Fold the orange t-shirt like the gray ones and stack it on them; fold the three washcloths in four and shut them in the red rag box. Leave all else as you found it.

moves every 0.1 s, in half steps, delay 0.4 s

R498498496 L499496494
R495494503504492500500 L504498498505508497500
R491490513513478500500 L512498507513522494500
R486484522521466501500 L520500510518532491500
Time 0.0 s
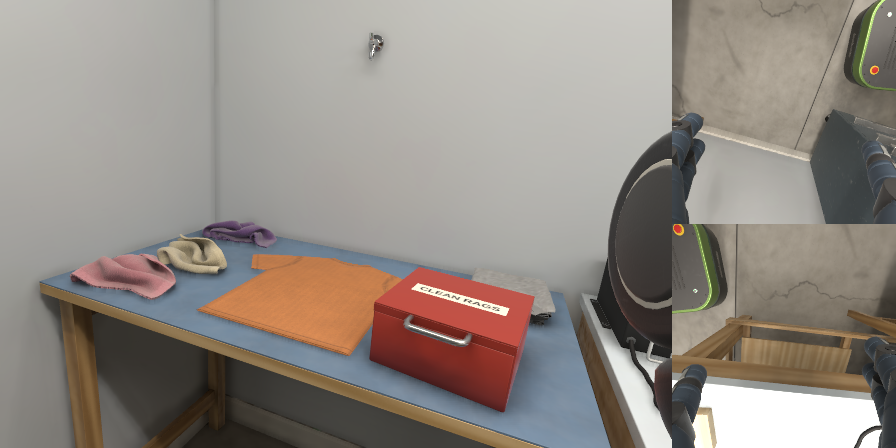C514 R535568261500600500518500598126t500425646i512574647m488574647e523481198 L432552293500600500481500402126t500575645i512426647m488426647e419466230

R485480525523460502500 L524496513522540490500
R483476524523458502500 L525494510522542491500
R481474520522458500500 L524492508522544491500
R480472519521456498500 L524490504522544494500
R480470514521456497500 L522486500522544494500
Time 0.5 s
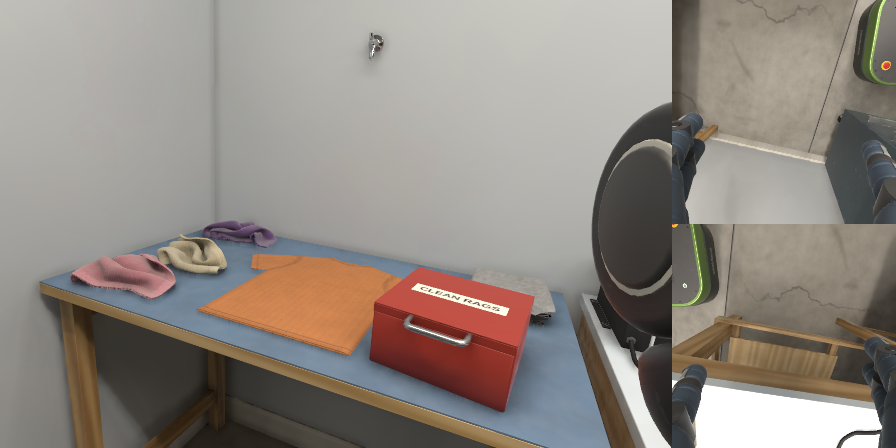C514 R533566264499600508504492600126t500425646i512574647m488574647e521485194 L435553295505600507468508406126t500575645i512426647m488426647e419472226

R480466510521456497500 L520482495520544495500
R480462505520456495500 L518480491519544498500
R480460501517456494500 L515476486520544499500
R480460496516456492500 L514474482518544500500
R481458494516456492500 L512472479517544503500
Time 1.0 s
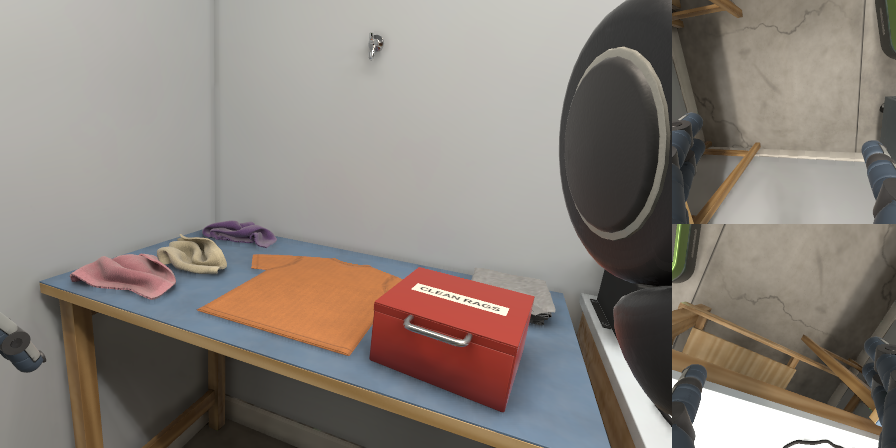C514 R529561269494597522474477594126t500425646i512574647m488574647e517491187 L440551297514597519442524422126t500575645i512426647m488426647e420482216

R481456489514456491500 L510470475517542503500
R482454486513458489500 L508470471516542506500
R485452483512458488500 L505466469516542506500
R485452478512458488500 L500464464515542508500
R485450474509460487500 L499462461515542508500
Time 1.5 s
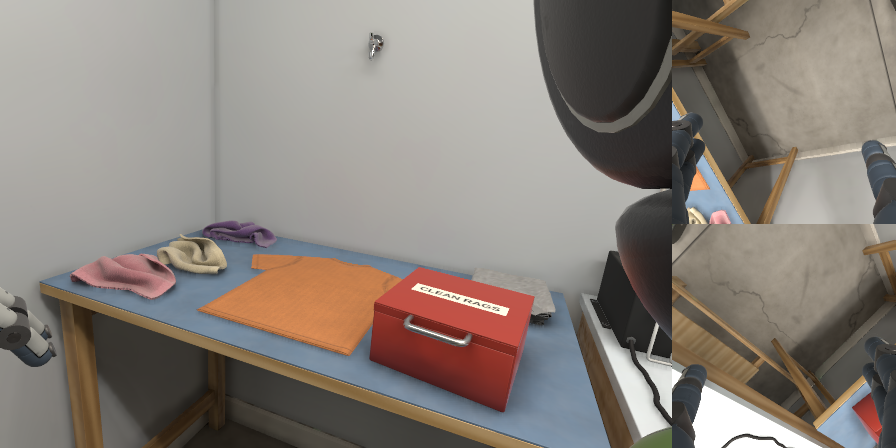C514 R526553269491595531446469578126t500425646i512574647m488574647e514496179 L443546294520595526421531447126t500575645i512426647m488426647e419490206

R488448470508460485500 L495460458514540511500
R489446468508460485500 L493458454512540512500
R491446464507462483500 L490456452513538514500
R492444461506462481500 L486456449512538516500
R494444456506464481500 L483454446512536516500
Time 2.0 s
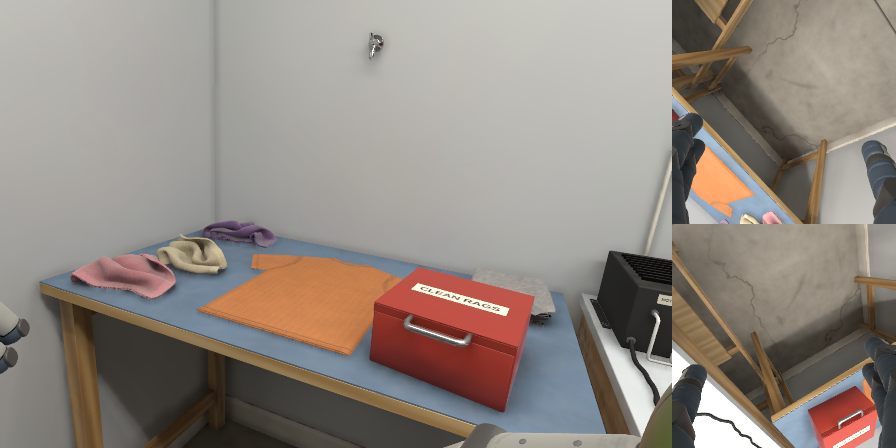C514 R523543265489593535424470557126t500425646i512574647m488574647e512501170 L444539288524593529408531475126t500575645i512426647m488426647e418497195

R495444453506464479500 L479452443512536516500
R498442450504466480500 L476450441511534519500
R501440446503466479500 L474448437511534519500
R503440443502468477500 L471446436510532522500
R505438442502468477500 L466444434510532522500
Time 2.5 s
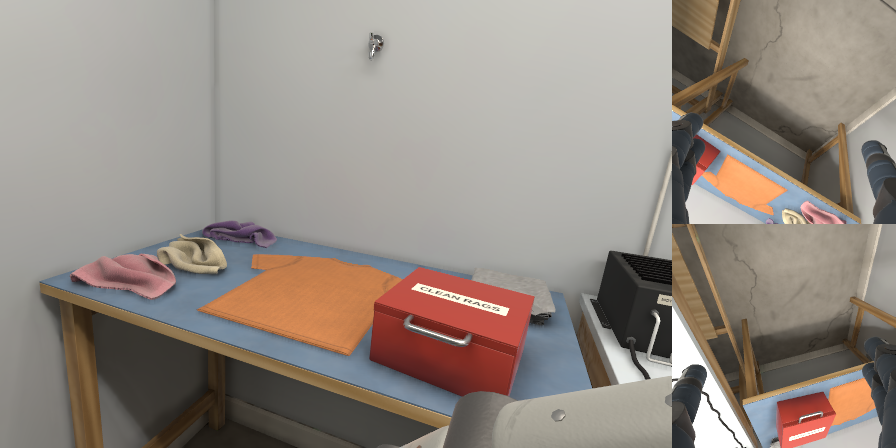C514 R521532257491593537408478533126t500425646i512574647m488574647e511504161 L441530278522592531403522503126t500575645i512426647m488426647e415502184

R506436439501470475500 L462442432509530522500
R509436436501472475500 L459440429509528522500
R512436432499474474500 L456440428510526524500
R514436429499474474500 L453438427508526525500
R511448441498480479500 L460450440506520522500
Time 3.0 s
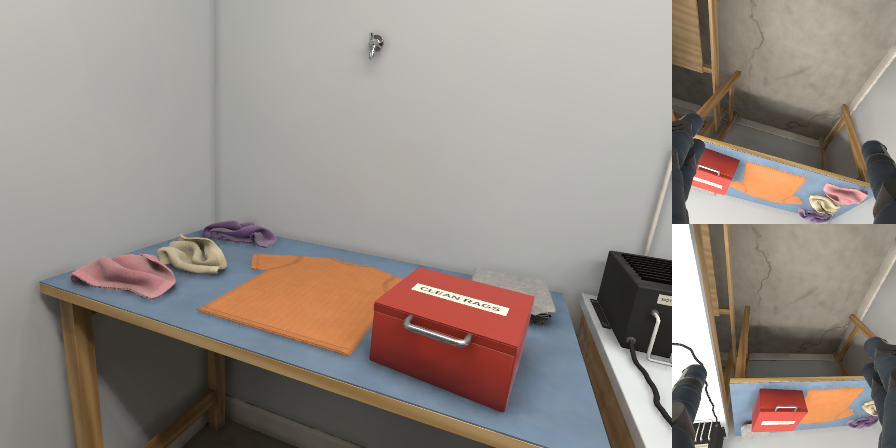C514 R522520247498593537401493511126t500425646i512574647m488574647e510507151 L435519265516593534404507526126t500575645i512426647m488426647e411506172

R508466463 L474468461
hold
hold
L499498498
hold
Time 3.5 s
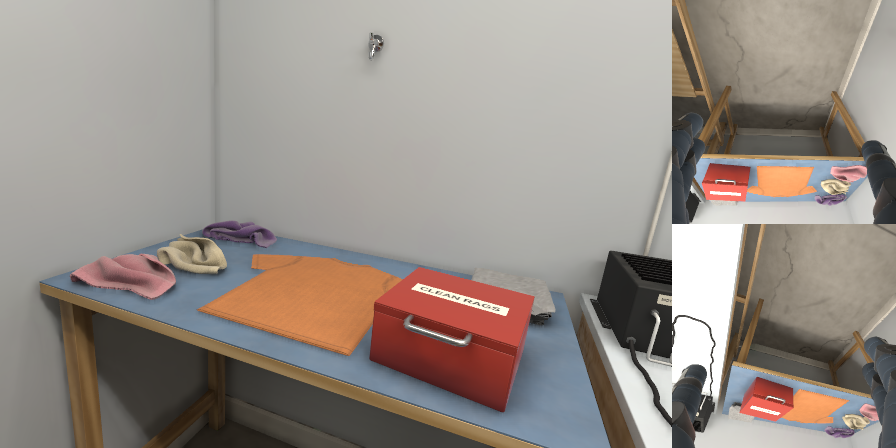C514 R524509235506593537400509495126t500425646i512574647m488574647e510508143 L427508253508593537409492541126t500575645i512426647m488426647e407508162

R498498496
hold
R497498495
R497498495 L500498496
R497498495 L500498496
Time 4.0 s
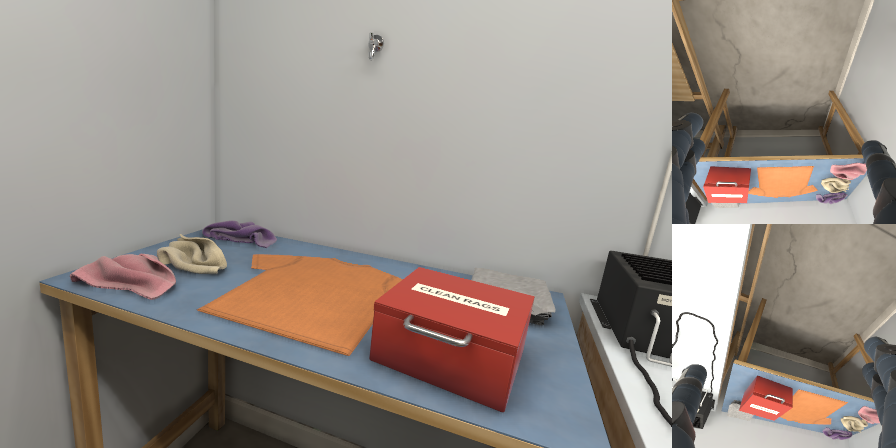C514 R525508234507593537401509495126t500425646i512574647m488574647e510508143 L426508252507593536409491541126t500575645i512426647m488426647e407508162

hold
hold
hold
B502501500
B507502498
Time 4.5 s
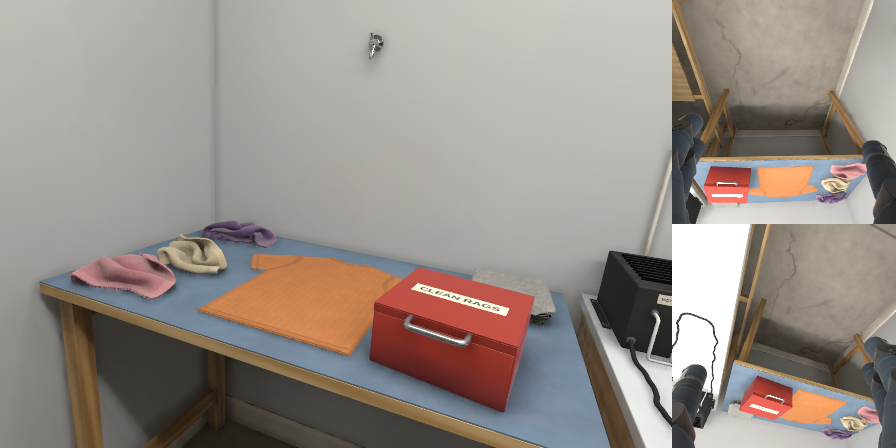C514 R524508234507593537401509495126t500425646i512574647m488574647e510508142 L426508252507593536409491541126t500575645i512426647m488426647e407508162

B513504497
B518506496
B524508495
B529510493
B534511492
B538513491
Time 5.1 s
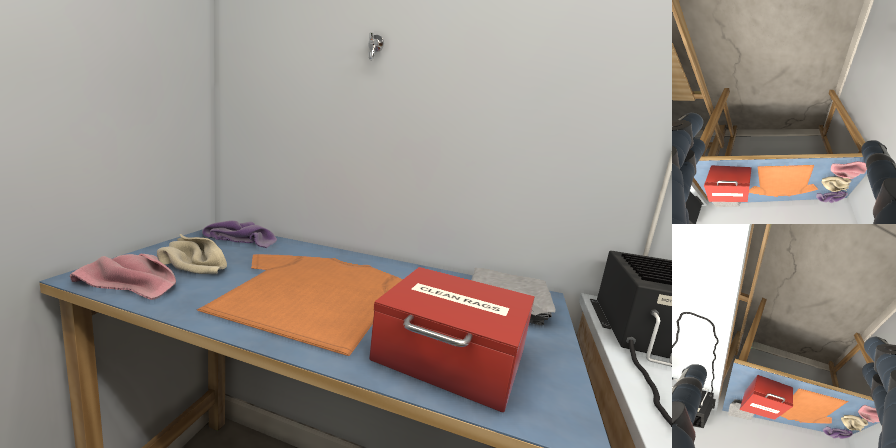C514 R525508236507593537401509495126t500425646i512574647m488574647e509508147 L427507255507593537410490542126t500575645i512426647m488426647e406508167

B543514490
B547515489
B550516488
B553518488
B556518487
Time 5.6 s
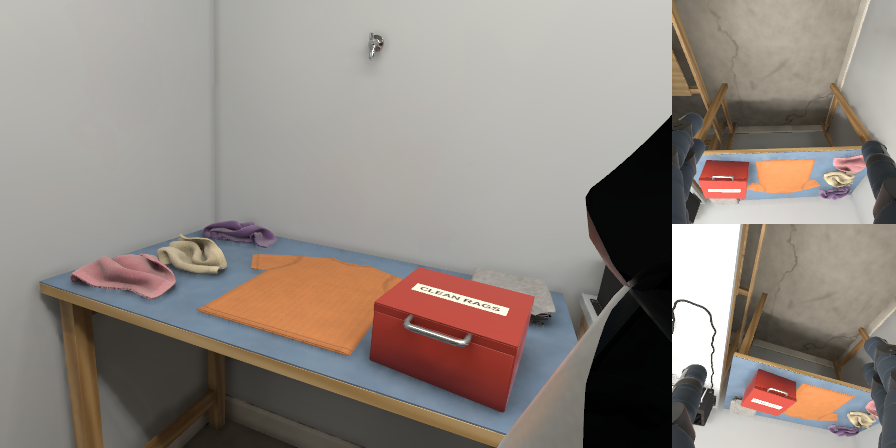C514 R525508254508593536400509498126t500425646i512574647m488574647e507508165 L428508275508593536411491545126t500575645i512426647m488426647e405508189

B558519487
B560519486
B561520486
B562520486
B561520486
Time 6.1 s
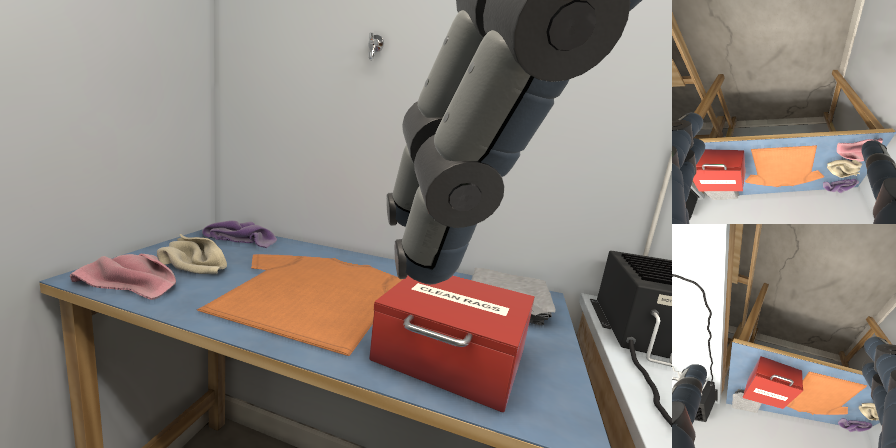C514 R528508280510593536400509503126t500425646i512574647m488574647e506508194 L431508306510593536413491549126t500575645i512426647m488426647e405508222

B561520486
R500498496 B560519486
B558519486
B556518487
B553518488
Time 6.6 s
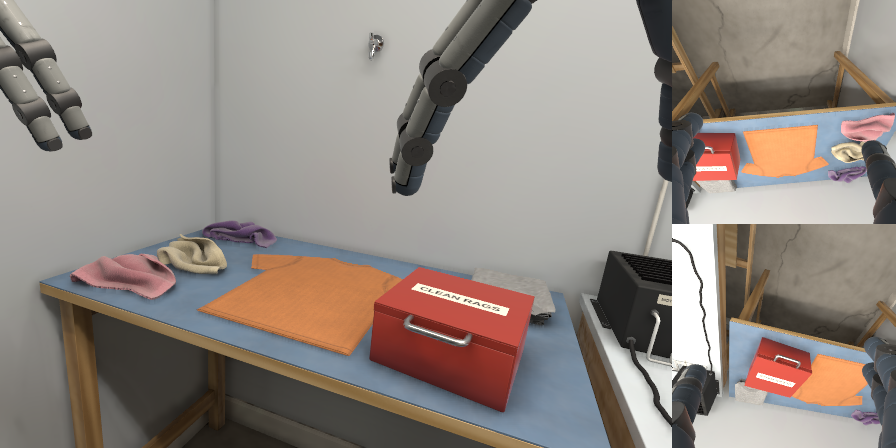C514 R532508311512593535401509508126t500425646i512574647m488574647e506508226 L437508342512593535416491553126t500575645i512426647m488426647e406508259

B551516488
B547515489
B543514490
L500498496 B538513491
B534511492
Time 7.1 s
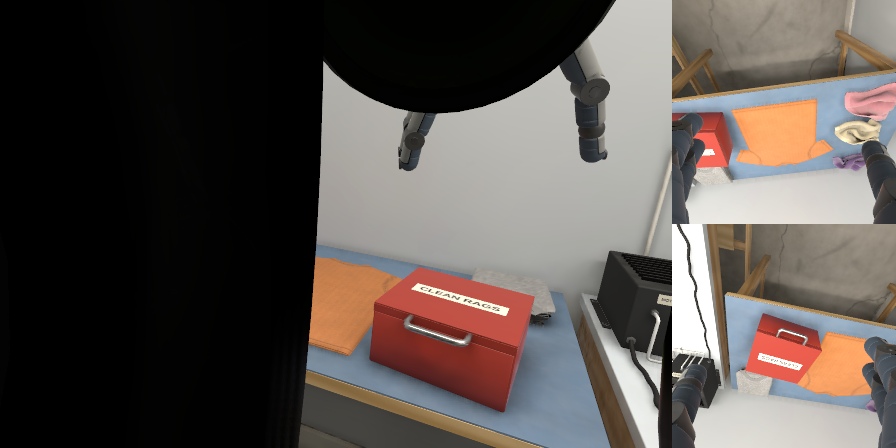C514 R538508339513593535401509513126t500425646i512574647m488574647e507508254 L444508375514593534419491557126t500575645i512426647m488426647e409508292

B529510493
B524508494
B519506496
B514504497
B508503498
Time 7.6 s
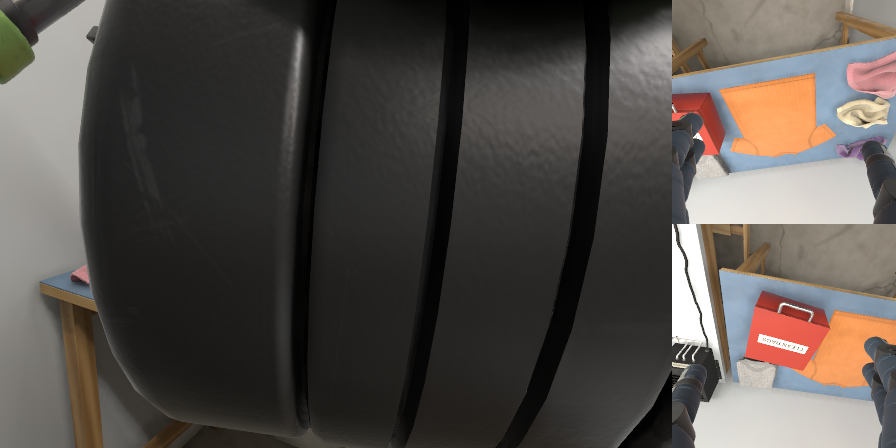C514 R542508358515593534402509517126t500425646i512574647m488574647e508508273 L450508398515593534421491560126t500575645i512426647m488426647e412508315

hold
hold
hold
hold
hold
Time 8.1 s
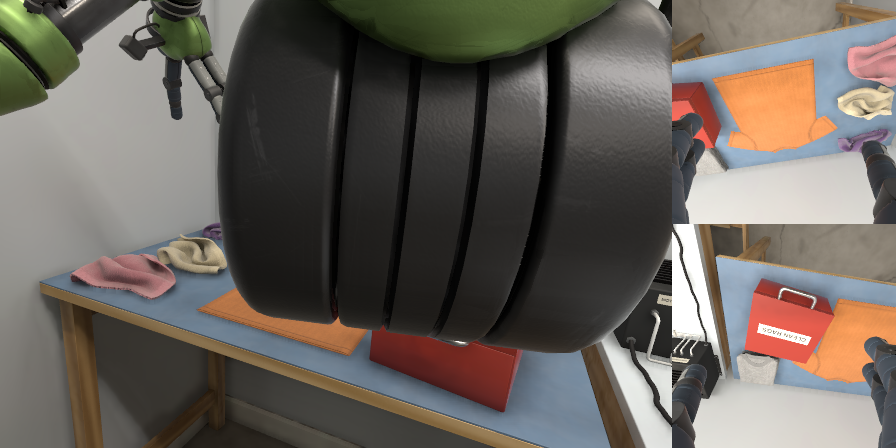C514 R544508366515593534402509518126t500425646i512574647m488574647e509508279 L453508406515593534421491561126t500575645i512426647m488426647e413508322

hold
hold
hold
hold
hold
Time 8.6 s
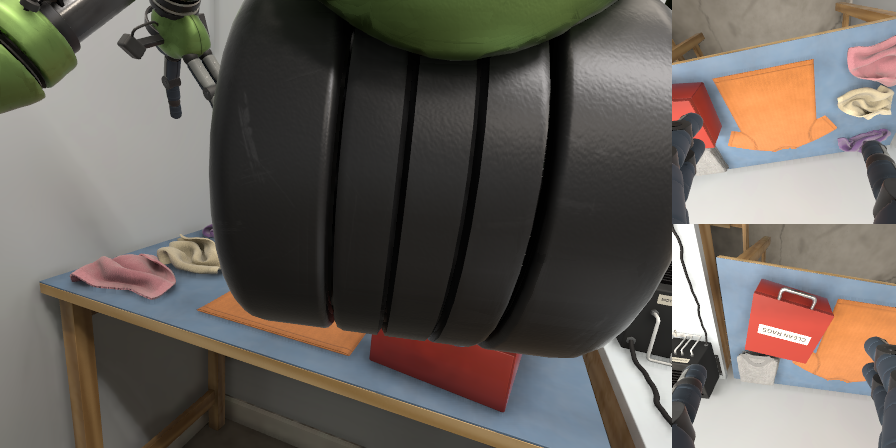C514 R544508365515593534402509518126t500425646i512574647m488574647e509508280 L453508405515593534421491561126t500575645i512426647m488426647e413508322

B503501500
B510504500
B520508501
B529512502
B536515502
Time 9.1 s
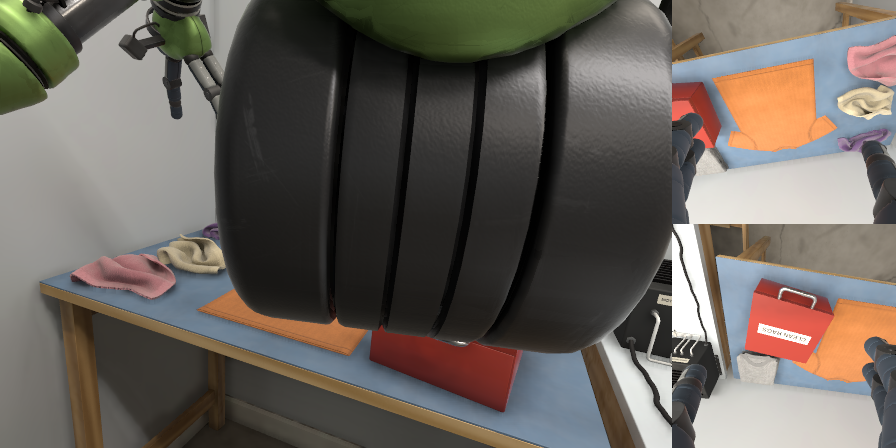C514 R544508365515593534402509518126t500425646i512574647m488574647e509508280 L453508405515593534421491561126t500575645i512426647m488426647e413508322

B543518502
L498502505 B548520502
B552521502
B555522502
B556523502
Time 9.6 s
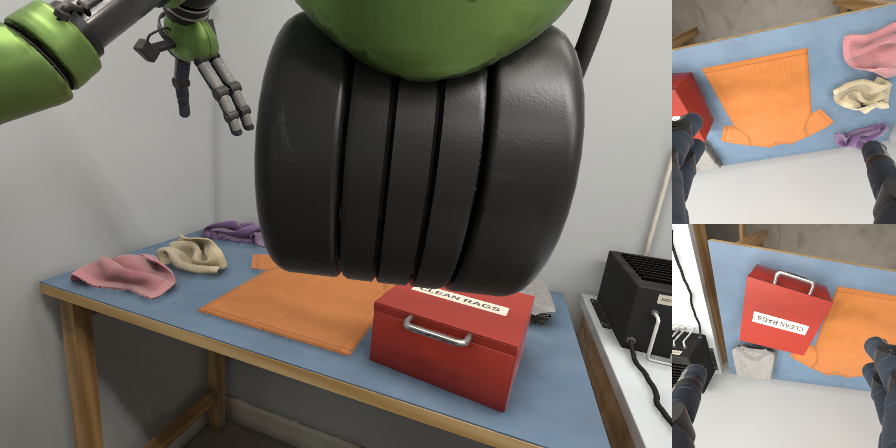C514 R544508380515593534402509517126t500425646i512574647m488574647e509508298 L453507420515593534421490561126t500575645i512426647m488426647e413508340

B556524502
B555523503
B552522503
R498498496 B548520502
B543517501
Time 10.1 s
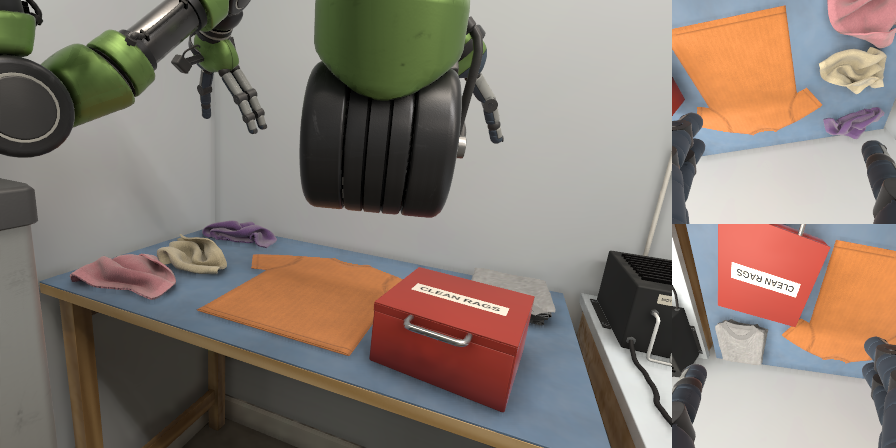C514 R544508413515593534402509517126t500425646i512574647m488574647e510508331 L453508453515593534421491560126t500575645i512426647m488426647e413508372

B536514501
B528512502
B520509501
B512505500
hold
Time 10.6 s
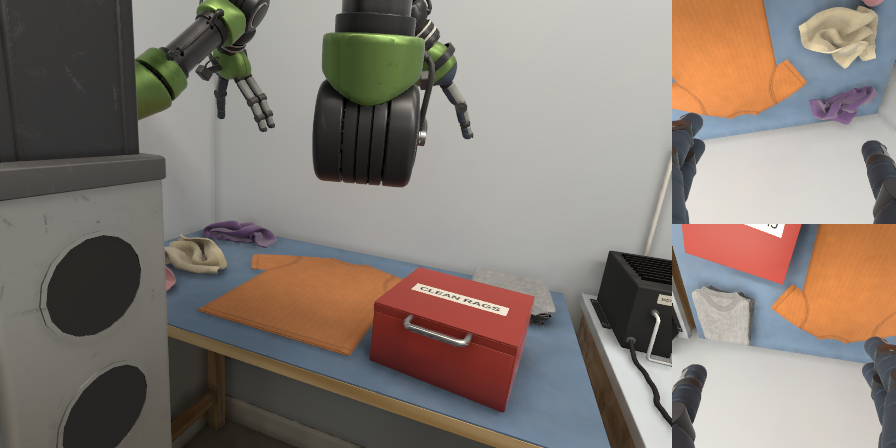C514 R544508443515593534402510516126t500425646i512574647m488574647e510508358 L451508482515593534420491560126t500575645i512426647m488426647e413508399

hold
hold
hold
hold
hold
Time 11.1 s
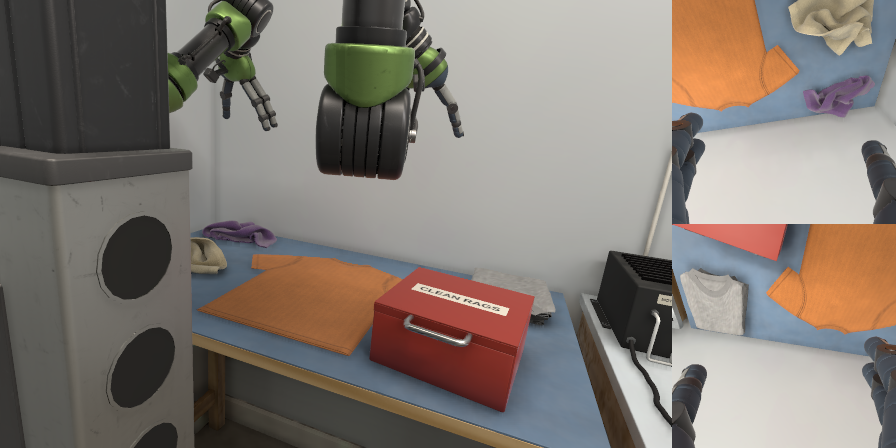C514 R543508451514593534402510516126t500425646i512574647m488574647e510508364 L451508490515593534420491559126t500575645i512426647m488426647e413508405

hold
hold
hold
hold
hold
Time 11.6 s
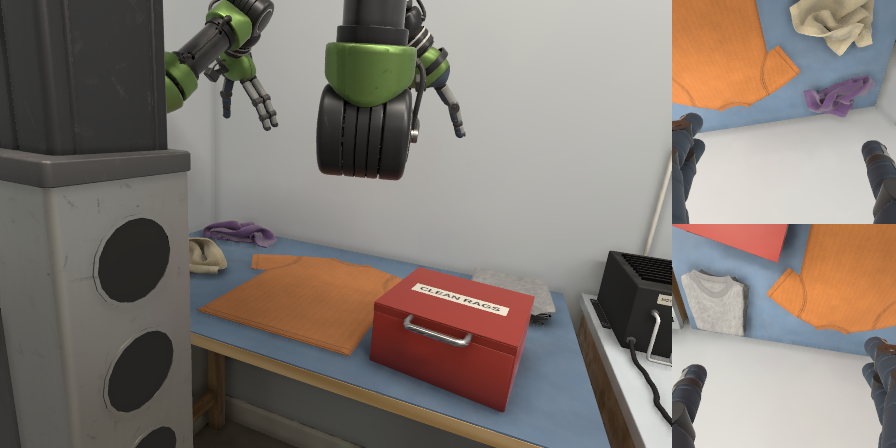C514 R544508451514593534402509516126t500425646i512574647m488574647e510508365 L451508490514593534420491559126t500575645i512426647m488426647e413508405

hold
hold
R485500519512504507500t500506500i500494500m500494500 L512504507501492488500t500493500i500507500m500507500
R471500536526510512500t500512500i500488500m500488500 L526510516502486477500t500488500i500512500m500512500
R459500549536514518500i500489500m500489500 L536512525502480468500t500488500i500512500m500512500
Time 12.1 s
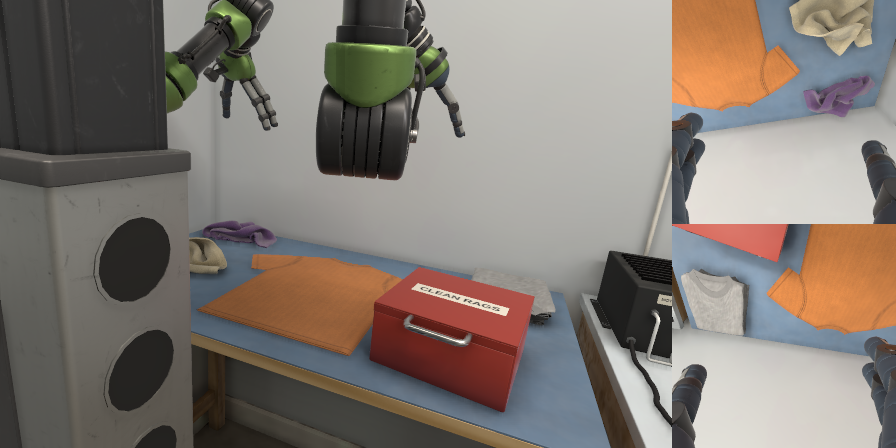C514 R544508451514593534402509516126t500425646i512574647m488574647e510508365 L451508489515593534420491559126t500575645i512426647m488426647e413508405

R455500553539516521500t500511499i500490499m500490499 L540512527502478463500t500489500i500511500m500511500
R455498553538516524500t500511500i500489500m500489500 L538512528502476463500t500489500i500511500m500511500
R454498551538516524500t500511500i500489500m500489500 L536512529502474463500t500489500i500511500m500511500
R455496549537518526500t500512500i500488500m500488500 L534510528500472464500t500489500i500511500m500511500
R455494544537518526500t500511500i500489500m500489500 L532510529499472465500t500489500i500511500m500511500
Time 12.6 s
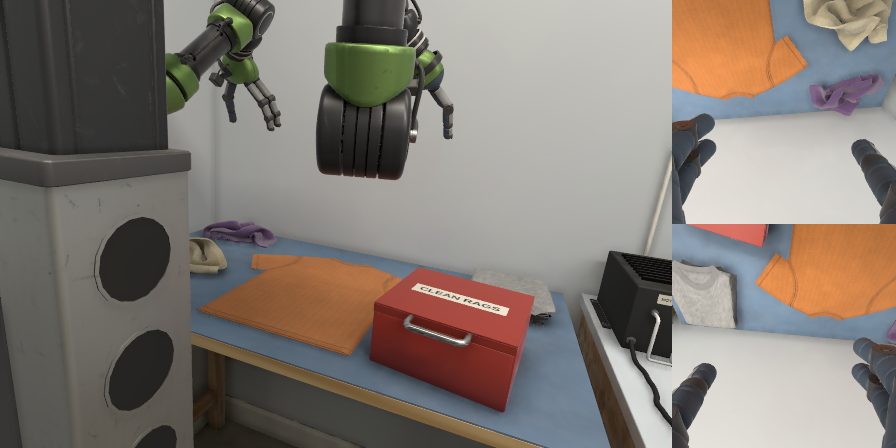C514 R539508457511588546402501521109t500436646i512562647m488562647e510508364 L456509492523590536415500553108t500563646i512438647m488438647e414508407

R456492542536520529500t500511500i500489500m500489500 L529508528499472465500t500489500i500511500m500511500
R457492539535520530500t500512500i500488500m500488500 L527508527499472465500t500489500i500511500m500511500
R456492537533520531500t500512500i500488500m500488500 L525508528497472466500t500489500i500512500m500512500
R457492534531520532500t500512500i500488500m500488500 L524506526497472466500t500488500i500512500m500512500
R460492533529522533500t500504499i500497499m500497499 L522506527496470469500t500497499i500503499m500503499
